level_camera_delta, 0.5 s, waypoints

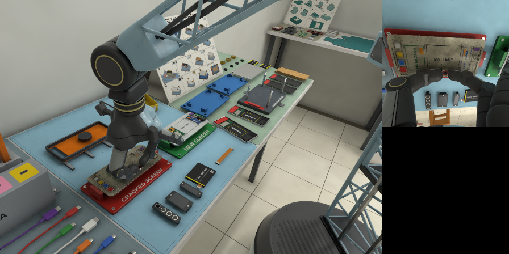R -85 445 467, 6 99 10, 56 -11 82, 9, tips 0 -17 158, 30 123 159, 0 15 160, -30 125 157. Camera 1285, 5 56 83, 100 -10 0

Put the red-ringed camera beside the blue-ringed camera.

R500500500500500500495t500503499i500500500m500497499r500498503
